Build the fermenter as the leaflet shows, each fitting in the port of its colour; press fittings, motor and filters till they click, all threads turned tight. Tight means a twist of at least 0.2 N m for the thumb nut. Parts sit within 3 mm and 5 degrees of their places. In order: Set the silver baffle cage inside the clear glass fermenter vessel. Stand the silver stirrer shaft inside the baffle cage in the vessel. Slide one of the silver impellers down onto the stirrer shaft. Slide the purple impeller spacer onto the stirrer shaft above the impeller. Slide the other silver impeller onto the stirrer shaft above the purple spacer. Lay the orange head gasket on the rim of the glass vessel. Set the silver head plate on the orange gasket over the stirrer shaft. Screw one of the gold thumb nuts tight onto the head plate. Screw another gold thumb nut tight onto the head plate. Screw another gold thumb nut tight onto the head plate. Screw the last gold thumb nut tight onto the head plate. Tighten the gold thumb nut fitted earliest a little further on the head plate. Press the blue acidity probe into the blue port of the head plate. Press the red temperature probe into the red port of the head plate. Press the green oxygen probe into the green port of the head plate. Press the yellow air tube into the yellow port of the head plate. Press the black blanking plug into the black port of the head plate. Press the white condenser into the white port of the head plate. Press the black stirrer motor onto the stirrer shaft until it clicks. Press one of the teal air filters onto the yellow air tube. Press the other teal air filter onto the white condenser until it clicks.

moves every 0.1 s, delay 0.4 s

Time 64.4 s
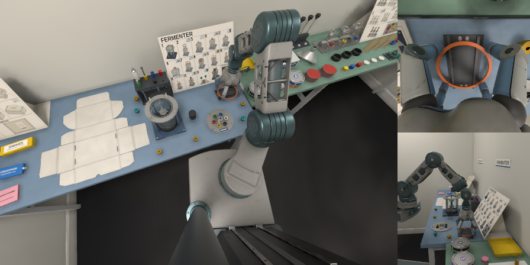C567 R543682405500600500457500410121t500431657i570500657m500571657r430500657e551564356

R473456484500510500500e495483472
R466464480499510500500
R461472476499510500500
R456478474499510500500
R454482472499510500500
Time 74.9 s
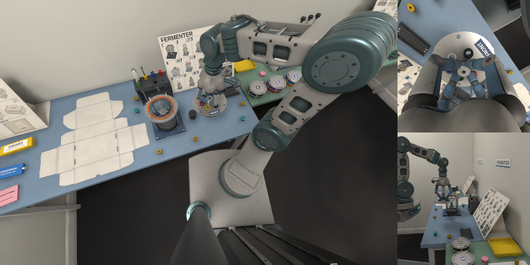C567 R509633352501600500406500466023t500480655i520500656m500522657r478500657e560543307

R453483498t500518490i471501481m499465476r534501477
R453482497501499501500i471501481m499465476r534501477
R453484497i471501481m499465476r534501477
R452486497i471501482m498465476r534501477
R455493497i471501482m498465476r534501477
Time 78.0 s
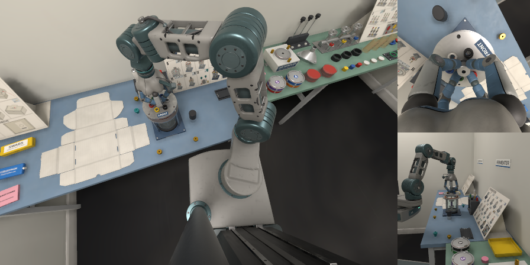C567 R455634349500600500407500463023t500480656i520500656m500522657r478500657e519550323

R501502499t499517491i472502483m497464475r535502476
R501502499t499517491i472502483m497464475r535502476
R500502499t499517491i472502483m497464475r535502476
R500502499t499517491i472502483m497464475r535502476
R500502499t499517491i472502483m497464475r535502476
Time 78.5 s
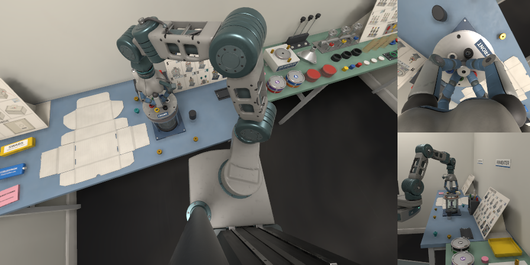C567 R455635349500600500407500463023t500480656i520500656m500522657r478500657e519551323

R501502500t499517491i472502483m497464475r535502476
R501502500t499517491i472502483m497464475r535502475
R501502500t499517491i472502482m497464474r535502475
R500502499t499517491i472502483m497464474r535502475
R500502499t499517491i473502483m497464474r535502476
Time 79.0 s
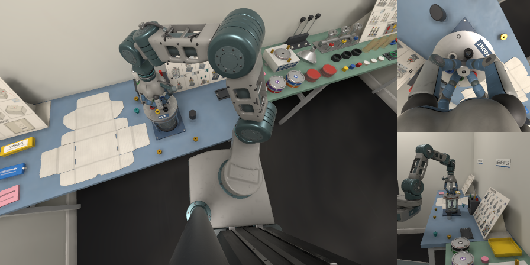C567 R455638349500600500407500463023t500480656i520500656m500522657r478500657e519551323

R500500500t499517491i473502483m497465475r535502476
Rt499517491i473502483m497465475r535502476
R500497500t499517491i473502483m497465475r535502476
Rt499517491i473502483m497465475r535502476
Rt499517491i473502483m497465475r535502476
Rt499517491i473502483m497465475r535502476
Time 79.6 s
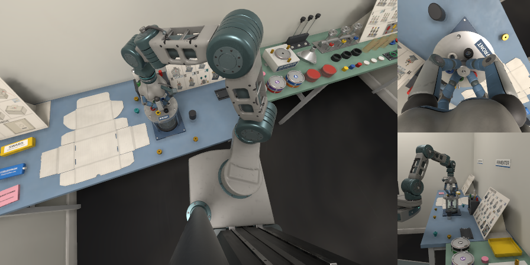C567 R455640349500600500407500463023t500480656i520500656m500522657r478500657e518552323

Rt499517491i473502483m497465475r535502476
Rt499517491i473502483m497465475r535502476
R500500500t499514493i476502486m497469480r531501480
Rt500506497i490501495m499486493r514501493
Rt500499500i501500500m500501500r499500500
Rt500497500i503500500m500503500r497500500
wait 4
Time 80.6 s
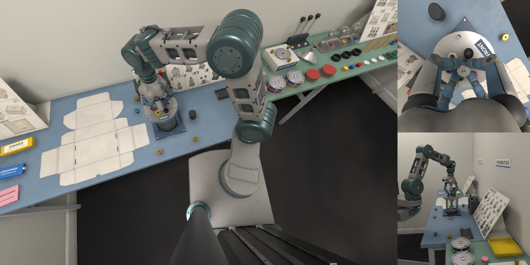C567 R455640349500600500407500463027t500478656i522500657m500524657r476500657e518552323

R501498499
R501487499
R500474498i501500500
R497471483500495500500
R495477464500489500500t500498500i502500500m500501500r499500500
R493489449500482499500t500497501i503500501m500502500
R492502444500477499500
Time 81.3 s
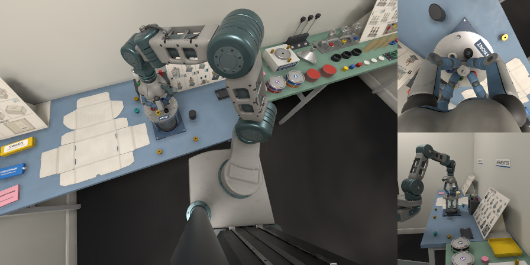C567 R455638349500600500407500463030t500476656i523500656m500525657r474500657e519551323

R491514444499475500500t500498501i502500501m500501501r499500501
R492521446499475500500m500501501
R494531452499475500500
R494541461500475500500
R496548473500476500500
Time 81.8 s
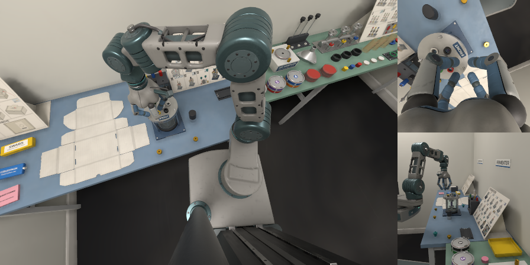C567 R452630330500600501418500442034t500474657i526500657m500527657r474500657e521548316

R498551484499479500500
R500548493499478500500
R500542499500477501500
R500534501500484501500e486512499
R501526501e491513499
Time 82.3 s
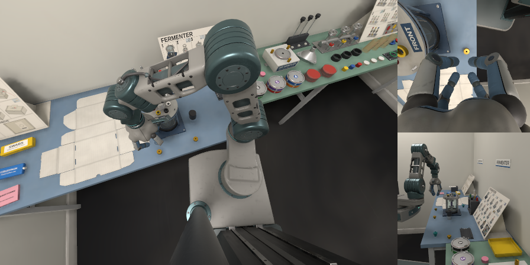C567 R449648307500600501452501412036t500473657i527500657m500528658r473500658e513550311

R500515500e494509499
R500506500e497502500
hold
R500499501500500500500
hold
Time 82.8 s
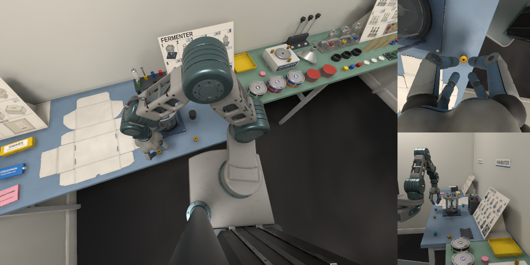C567 R449668305501600500481500402036t500473657i527500657m500528658r473500658e503556309

R500501500
R500512499
R500524499
R500529500
R500526500
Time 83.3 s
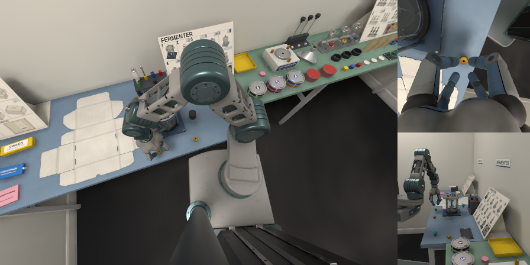C567 R449670305500600500481500402036t500473657i527500657m500528658r473500658e502557309

R501516500
R500506500
hold
hold
hold
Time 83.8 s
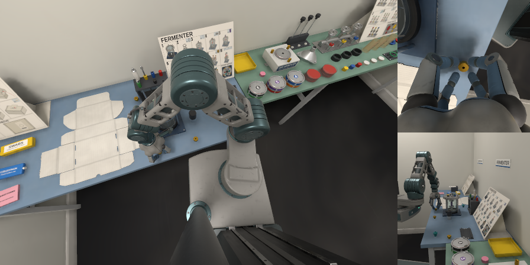C567 R449681305501600500481500402036t500473657i527500657m500528658r473500658e496562309

hold
R500500500
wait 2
Rt500508501i491500501m500490500r510500500
Rt500511501i488500501m500487500r513500500
Rt500512500i487500500m500487500r513500500
Rt500501499i497500498m500497498r503500498
Rt500505495i490500493m500490493r510500493
Rt500509493i485500489m500485489r516500489
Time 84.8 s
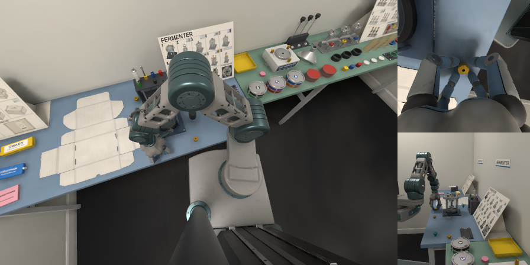C567 R449682305500600500480500402032t500474657i525500658m500526658r474500658e495562309

R500494500t500507496i488500493m500488493r513500493
R500479500t500506497i489500494m500489494r512500494
R500463501m500490495
R499450502m500489495
R499443505500496500500t500508497i486500494m500487494r514500493
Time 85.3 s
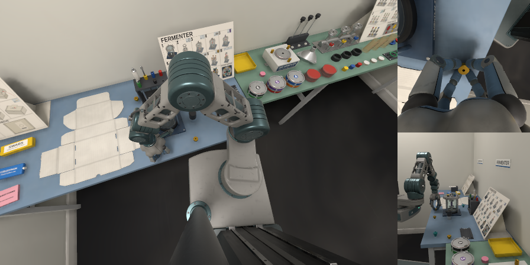C567 R449682305500600500480500402020t500480657i519500657m500520657r480500657e495562309

R499440510500486500500t500509496i485500493m500485493r516500492
R498442518500475499500i484500492m500484492r517500491
R496445527500465499500t500509495
R495450534500458499500
R495456539500456500500
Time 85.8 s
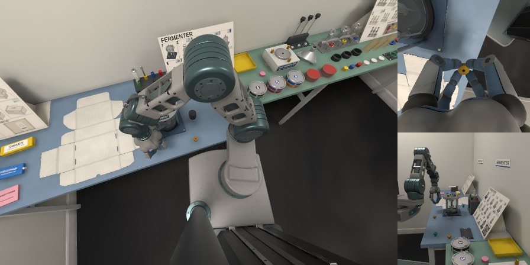C567 R448662306500600500482500402020t500480656i520500657m500520657r480500657e506554310

R494464541500457500500
R494472540500460500500
R495484532500466500500
R498501520501476500500
R499511510501486500500
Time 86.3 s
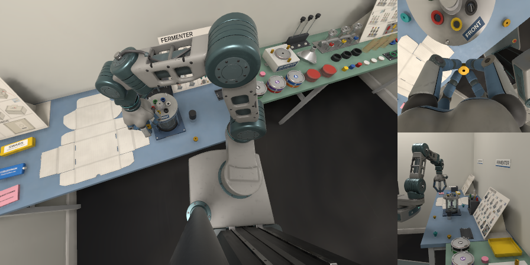C567 R446635321500600500543500410020t500481656i519500657m500519657r481500657e515548315

R500508503500494500500
R500502501
hold
R500500500501500500500
hold
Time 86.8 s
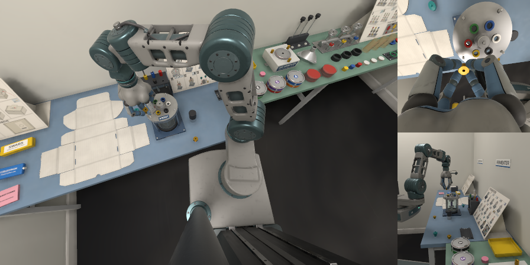C567 R444629335500600500583500444020t500481656i519500657m500519657r481500657e513549319

hold
hold
R500500500
R500503500500499500500
R500505500
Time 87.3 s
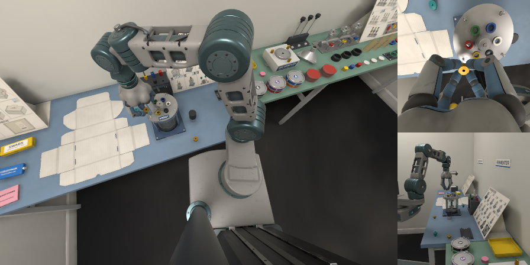C567 R444630335500600500584500445020t500481656i519500657m500519657r481500657e513549319

R500506500500498500500
R500505500t500505498i488500494m500489494r513500493
R500505500500499500500i489500494m500489495r512500494
R500506500500498500500
R500506500i489500495
R500506499500499500500
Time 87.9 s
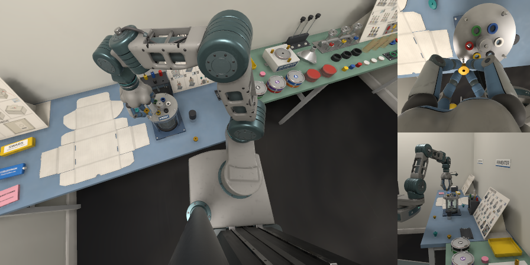C567 R444632335500600500585500447020t500480656i519500657m500519657r481500657e513550319

R500505500
R500505500
R500505500
R500506500
R500506500
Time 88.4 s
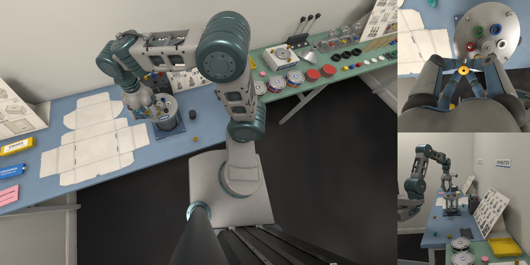C567 R444635335500600500586500449021t500480656i520500657m500520657r481500657e512550319

R500506500
R501505500
R501504500
R500502500
Rt500506498i487499494m500488494r514499493
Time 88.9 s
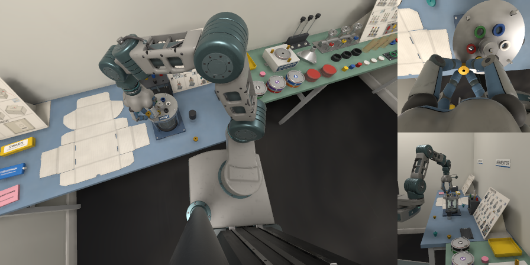C567 R444639335500600500586500449021t500480656i520500657m500520657r481500657e511551319

Rt500507497i485499493m500486493r515499492
R500500500t500509496i483499491m500484492r517499491
hold
Ri484499492r517499491
Ri484499492r517499491
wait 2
R500500500500502500500t500508497m500485493r516499492
R500500500500513500500t500506498i487499494m500487494r514499493
R500500500500527500500t500507497i486499493r515499492
R500499500500542500500i486499493r515499492
R500499500500552500500t500509496i484499492m500484492r517499491
